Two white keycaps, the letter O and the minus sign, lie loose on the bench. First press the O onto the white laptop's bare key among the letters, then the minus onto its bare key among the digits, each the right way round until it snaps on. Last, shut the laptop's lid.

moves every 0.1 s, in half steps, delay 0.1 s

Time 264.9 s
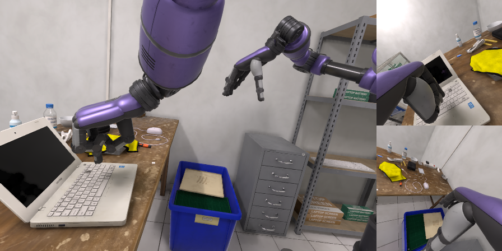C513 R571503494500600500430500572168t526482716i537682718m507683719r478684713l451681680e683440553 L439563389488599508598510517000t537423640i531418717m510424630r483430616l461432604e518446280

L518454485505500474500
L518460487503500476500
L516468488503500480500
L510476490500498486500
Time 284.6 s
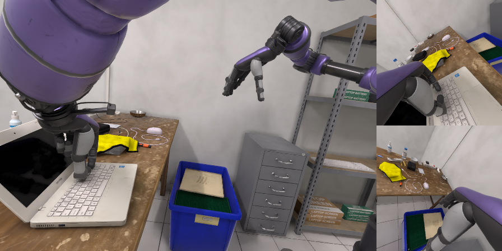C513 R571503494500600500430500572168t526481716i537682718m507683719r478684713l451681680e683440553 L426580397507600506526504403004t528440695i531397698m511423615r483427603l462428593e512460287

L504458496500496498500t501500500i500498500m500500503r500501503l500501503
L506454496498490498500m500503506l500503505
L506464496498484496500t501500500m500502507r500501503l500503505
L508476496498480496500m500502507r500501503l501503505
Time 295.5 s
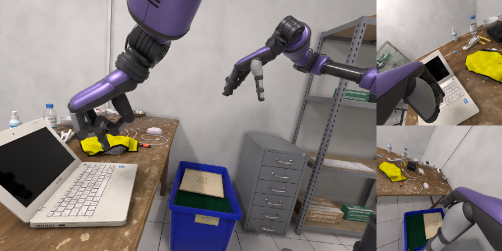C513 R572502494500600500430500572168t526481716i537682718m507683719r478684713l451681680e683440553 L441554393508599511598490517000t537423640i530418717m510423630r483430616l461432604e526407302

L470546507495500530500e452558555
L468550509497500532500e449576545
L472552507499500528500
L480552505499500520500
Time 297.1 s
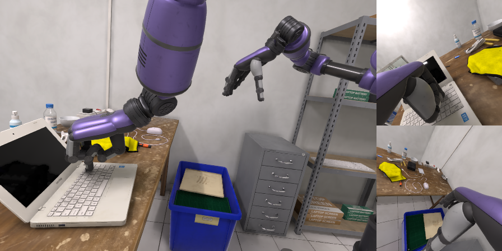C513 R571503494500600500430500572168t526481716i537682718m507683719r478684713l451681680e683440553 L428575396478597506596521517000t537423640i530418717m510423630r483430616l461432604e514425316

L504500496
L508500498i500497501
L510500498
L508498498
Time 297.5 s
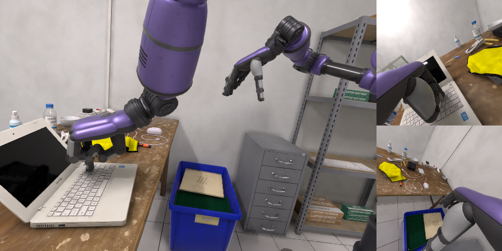C513 R571502494500600500430500572168t526481716i537682718m507683719r478684713l451681680e683440553 L428575396478597506596521517000t537423640i530417718m510423630r483430616l461432604e514425315

L506492498i499498501
L502484496e497496528
L502472496e499492526
L502464498500500498500i500501500e503484520
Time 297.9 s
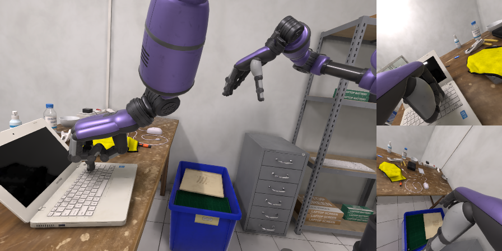C513 R571503494500600500430500572168t526481716i537682718m507683719r478684713l451681680e683440553 L429574396478597506596521517000t537423640i530415718m510423630r483430616l461432604e514424315

L508458494500500492500i500499501e508480512
L512454490502500488500i500501500e512474504
L520454487503500482500e514470500
L524454485503500476500i500502499
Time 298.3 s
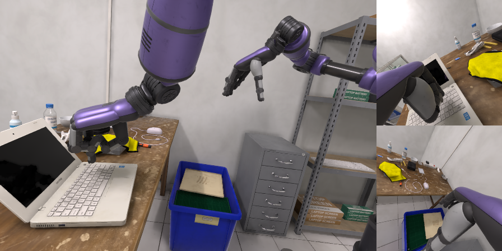C513 R571503494500600500430500572168t526481716i537682718m507683719r478684713l451681680e683440553 L431566396482598507597516517000t537423640i530414719m510423630r483430616l461432604e518418310

L526454485503500474500
L526454485503500474500
L524460487501500476500
L520466491501500480500i500498501
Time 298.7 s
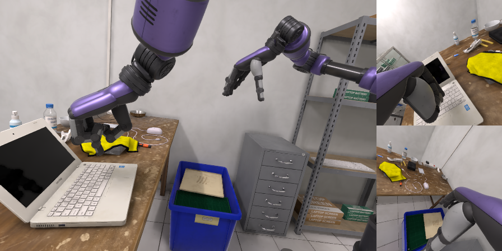C513 R571503494500600500430500572168t526481716i537682718m507683719r478684713l451681680e683440553 L438557394500599511598498517000t537423640i530416718m510423630r483430616l461432604e523411302

L514476492500500486500
L510484492500500492500i500501500
L506492494500500496500
hold
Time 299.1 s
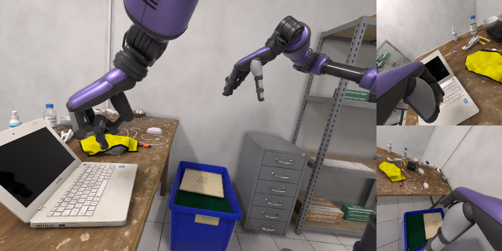C513 R571503494500600500430500572168t526481716i537682718m507683719r478684713l451681680e683440553 L442552393511599512598487517000t537423640i530415718m510423630r483430616l461432604e525410297

L502496498
hold
hold
L496506498498500506500
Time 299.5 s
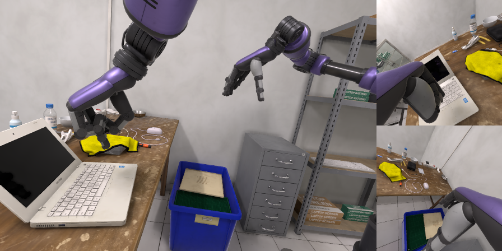C513 R571503494500600500430500572168t526481716i537682718m507683719r478684713l451681680e683440553 L442552393512599512598486517000t537423640i530417718m510423630r483430616l461432604e525410297

L488518502498500512500
L480530505497498520500
L474540507495498526500
L472544509495500530500
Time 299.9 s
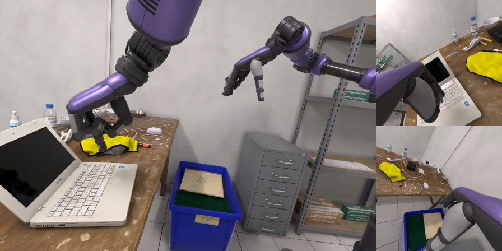C513 R571503494500600500430500572168t526481716i537682718m507683719r478684713l451681680e683440553 L438556393504599510598494518000t537423640i530417718m510423630r483430616l461432604e524410302

L472548509495500532500
L476550507497500528500
L482550505499500520500e464552565
L490542504502500512500e470546553
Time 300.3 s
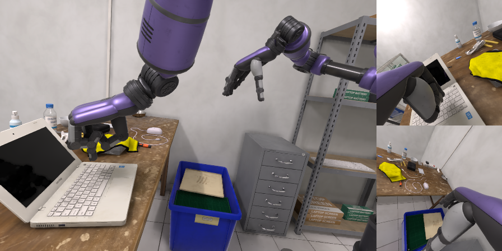C513 R571502494500600500430500572168t526481716i537682718m507683719r478684713l451681680e683440553 L431566395483598505597516517000t537423640i530417718m510423630r483430616l461432604e518416313

L498530500e479536539
L502514496
hold
hold
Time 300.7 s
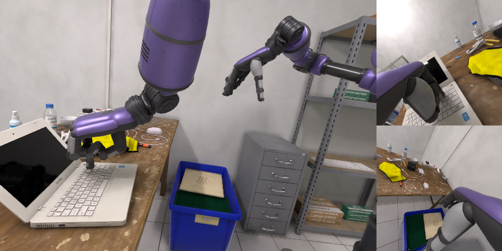C513 R571503494500600500430500572168t526481716i537682718m507683719r478684713l451681680e683440553 L429573396478597505596521518000t537423640i530417718m510423630r483430616l461432604e515422317

hold
L498504500500502500500
L494510502
L496512500
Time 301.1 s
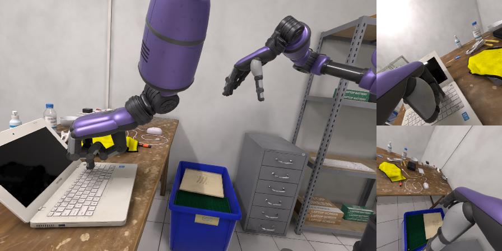C513 R571502494500600500430500572168t526481716i537682718m507683719r478684713l451681680e683440553 L429574396478597506596521517000t537423640i530417718m510423630r483430616l461432604e515422317

L500508498
hold
hold
Li500498501
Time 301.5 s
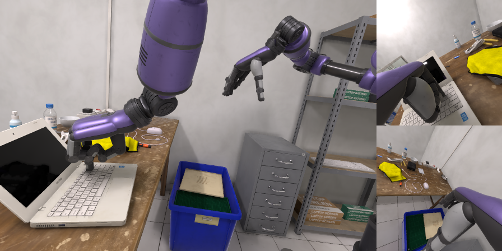C513 R572502494500600500430500572168t526481716i537682718m507683719r478684713l451681680e683440553 L428575397478597506596521517000t537423640i530417718m510423630r483430616l461432604e514423318

hold
hold
Li500499500
Li500501500
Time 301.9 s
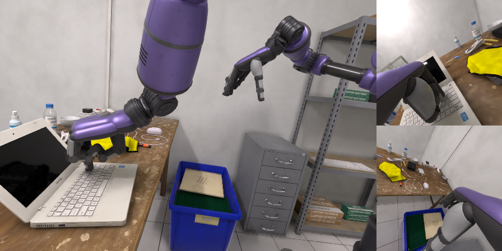C513 R572502494500600500430500572168t526481716i537682718m507683719r478684713l451681680e683440553 L428575397478597506596521517000t537423640i530416718m510423630r483430616l461432604e514424317

L504504496i500502499
L508504498
L510504498
L510502496i500501500
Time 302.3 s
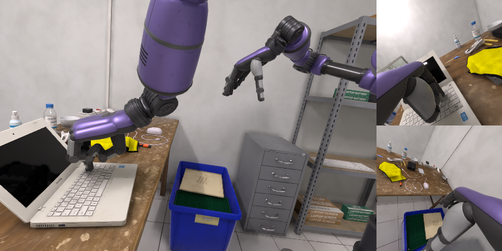C513 R571502494500600500430500572168t526481716i537682718m507683719r478684713l451681680e683440553 L428575397478597506596521517000t537423640i530417718m510423630r483430616l461432604e514424317

L508494496i500501500
L504486496i500502499
L502474496i499500500
L502464496500500498500i500499500e503484522
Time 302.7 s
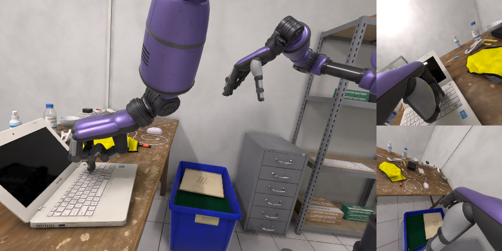C513 R571503494500600500430500572168t526481716i537682718m507683719r478684713l451681680e683440553 L429574397478597506596521517000t537423640i530418718m510423630r483430616l461432604e514423317

L508456494500500492500e509472518
L514452492502500488500
L518454487501500482500
L523456483503498476500i500501500
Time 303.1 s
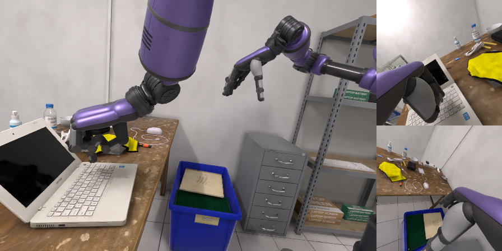C513 R571502494500600500430500572168t526481716i537682718m507683719r478684713l451681680e683440553 L431566396483598508597516517000t537423640i530417717m510423630r483430616l461432604e518416312

L526454485503498474500
L526452485503500474500i500499500
L522456487503500476500i500499500
L518466487501500480500
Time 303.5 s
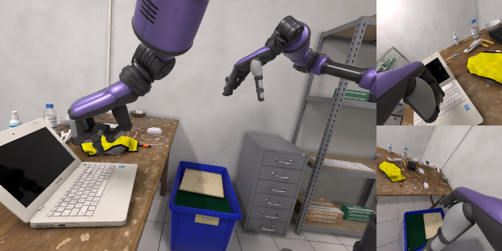C513 R571503494500600500430500572168t526481716i537682718m507683719r478684713l451681680e683440553 L438557394500599511598498517000t537423640i530418717m510423630r483430616l461432604e524410304

L514478490500500486500i500502500e493500520
L510484494500500492500
Li500500501
L504494496
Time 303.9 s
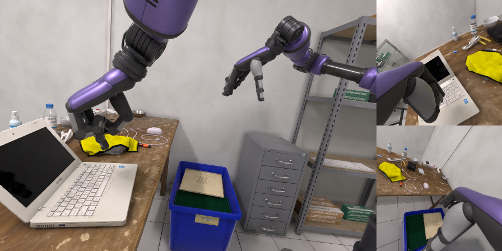C513 R571502494500600500430500572168t526481716i537682718m507683719r478684713l451681680e683440553 L441552393511599512598487517000t537423640i530418717m510423630r483430616l461432604e526408299

hold
Li500502500
Li500504499
Li500501500
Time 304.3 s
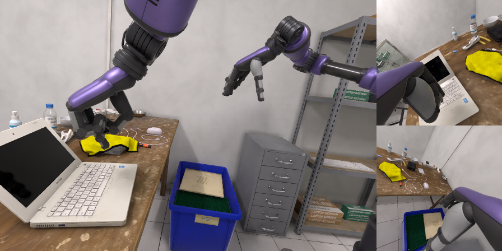C513 R571503494500600500430500572168t526481716i537682718m507683719r478684713l451681680e683440553 L442552392512599512598486517000t537423640i530416718m510423630r483430616l461432604e526407299

L500500498i500498501
L496508500498500504500
L490516500498500512500i500499500
L482528503497500520500
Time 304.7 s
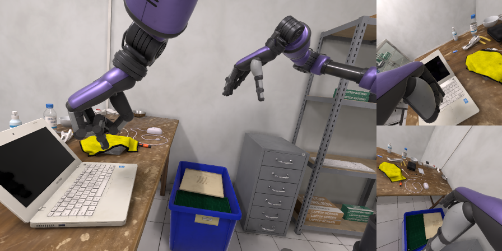C513 R571502494500600500430500572168t526481716i537682718m507683719r478684713l451681680e683440553 L441553392511599511598487517000t537423640i531417718m510423630r483430616l461432604e526407301

L476538503495500526500
L472546505495500530500
L474550509497500532500
L478550507497500528500
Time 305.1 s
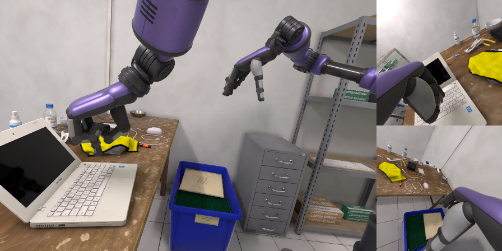C513 R571502494500600500430500572168t526481716i537682718m507683719r478684713l451681680e683440553 L434560394494600507598505517000t537423640i531419717m510423630r483430616l461432604e522410310

L484548504499500520500e459570545
L492540502502500512500e464572517
L498532496e472558513
L500514496e483532520
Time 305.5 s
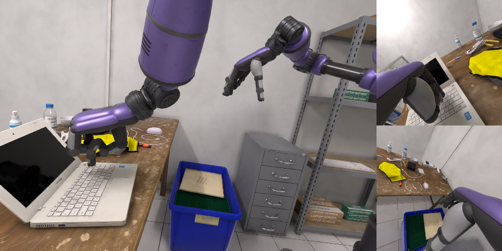C513 R571503494500600500430500572168t526481716i537682718m507683719r478684713l451681680e683440553 L430571395479598505597520517000t537423640i531419717m510423630r483430616l461432604e516421314

L500502498e489518524
hold
hold
hold
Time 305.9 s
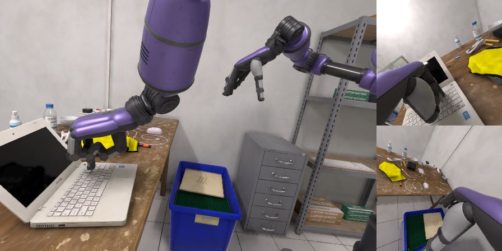C513 R571502494500600500430500572168t526481716i537682718m507683719r478684713l451681680e683440553 L429573395478597506596521517000t537423640i531419717m510423630r483430616l461432604e514424313

hold
L496502498
L492506498500500502500
L494508498
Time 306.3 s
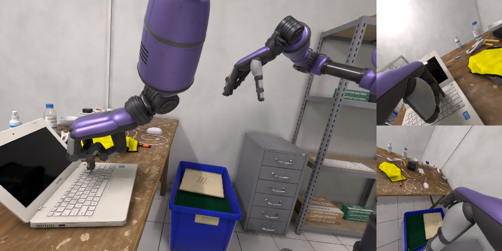C513 R572502494500600500430500572168t526481716i537682718m507683719r478684713l451681680e683440553 L429574395478597506596520517000t537423640i531419717m510423630r483430616l461432604e514424313

L500506498
L502506498
L502508498
L502512496i499496501
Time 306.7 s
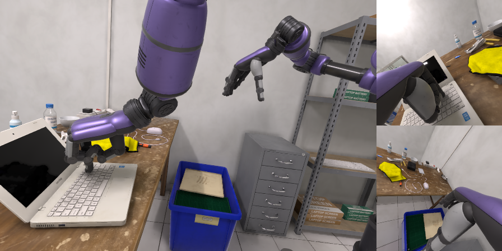C513 R572502494500600500430500572168t526481716i537682718m507683719r478684713l451681680e683440553 L428575395477597506596521517000t537423640i531419717m510423630r483430616l461432604e513426314

L502518496
L504520496i499495502
L502524496
Li499494502
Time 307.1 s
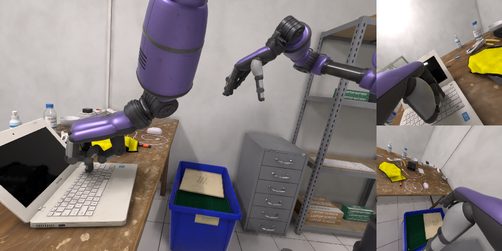C513 R572502494500600500430500572168t526481716i537682718m507683719r478684713l451681680e683440553 L428576395476597506596522517000t537423641i531419717m510423630r483430616l461432604e513427314

hold
L502526496i499493502
hold
L500522496
L500508496i498492502
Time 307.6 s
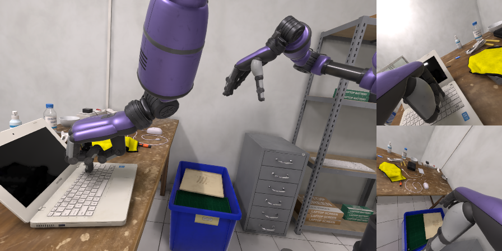C513 R572502494500600500430500572168t526481716i537682718m507683719r478684713l451681680e683440553 L428576396476597507596523517000t537423640i530418717m510423630r483430616l461432604e513427314

L502490496498500496500
L504462494498500496500i498491503e505478522
L508436494500500494500e514462512
L518430495502500486500i500498501
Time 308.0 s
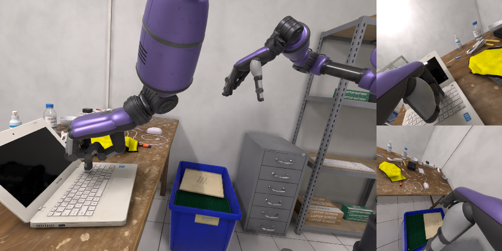C513 R571503494500600500430500572168t526481716i537682718m507683719r478684713l451681680e683440553 L428571395478597506596520517000t537423640i530414719m510423630r483430616l461432604e514424312

L528444489501498478500i501503499
L534452487503500472500i501504499
L538450487503500470500
L536450489503500472500i500501500
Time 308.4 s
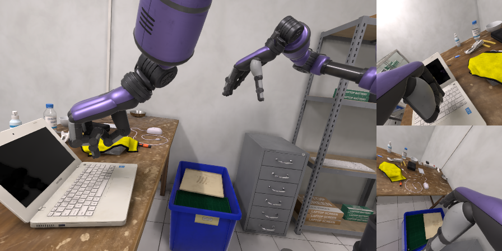C513 R571503494500600500430500572168t526482716i537682718m507683719r478684713l451681680e683440553 L436560394495599509598503517000t537423640i530415718m510423630r483430616l461432604e521415304

L532456491503500476500
L522472493501500482500
L514482492500500488500
L508488494
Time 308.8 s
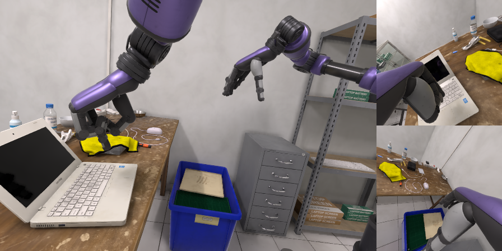C513 R571502494500600500430500572168t526481716i537682718m507683719r478684713l451681680e683440553 L443553393510599512598488517000t537423640i531417718m510423630r483430616l461432604e525411297

L504492496
hold
hold
hold
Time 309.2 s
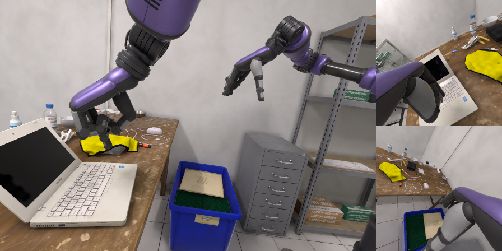C513 R571502494500600500430500572168t526481716i537682718m507683719r478684713l451681680e683440553 L443552393511599512598487517000t537423640i531417718m510423630r483430616l461432604e525411295

hold
L496506498500500504500e485500548
L486516500498500512500e480502559
L478530501495500520500
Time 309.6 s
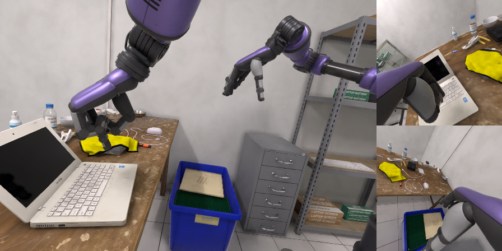C513 R572502494500600500430500572168t526481716i537682718m507683719r478684713l451681680e683440553 L442553393509599511598489517000t537423640i531417718m510423630r483430616l461432604e525410297

L472538501495500526500
L470546501495500530500
L468548503497500532500
L474550503499500528500
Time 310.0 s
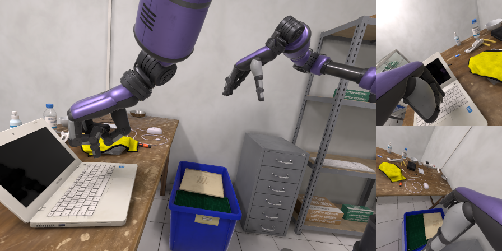C513 R571502494500600500430500572168t526481716i537682718m507683719r478684713l451681680e683440553 L434562393491599507598508517000t537423640i531417718m510423630r483430616l461432604e522413306

L482550501499500520500
L490542500500500512500e470544555
L498530498e479530547
L502514498502500502500
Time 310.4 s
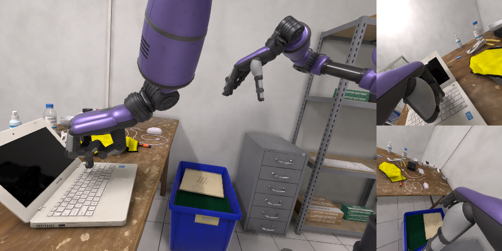C513 R571503494500600500430500572168t526481716i537682718m507683719r478684713l451681680e683440553 L429572394479598505596520517000t537423640i531417718m510423630r483430616l461432604e516421313

hold
L502498496
hold
L500498498
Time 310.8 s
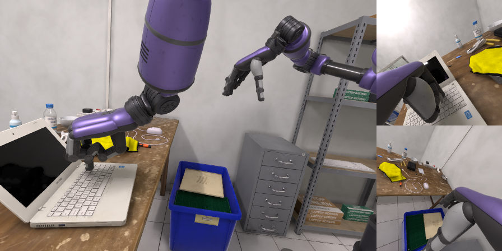C513 R571502494500600500430500572168t526481716i537682718m507683719r478684713l451681680e683440553 L429573394478597506596521517000t537423640i531417718m510423630r483430616l461432604e515423313

L498502500
L494508502
L496510502
L500508498
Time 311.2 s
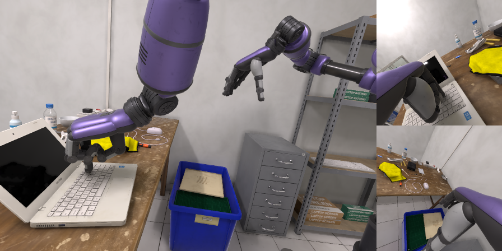C513 R571502494500600500430500572168t526481716i537682718m507683719r478684713l451681680e683440553 L428575395478597506596521517000t537423640i531417718m510423630r483430616l461432604e514423314

L502502496
hold
hold
Li499498501
hold
